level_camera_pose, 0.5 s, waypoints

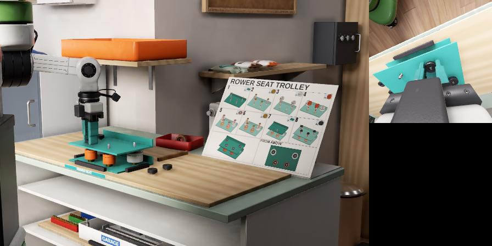R -299 361 1746, 0 100 0, -59 0 81, 27. Base. Camera 449, 0 17 98, 100 0 0
R425590687500600500441500581027 B500500500

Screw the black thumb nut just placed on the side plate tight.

R425590687500600500443500582041
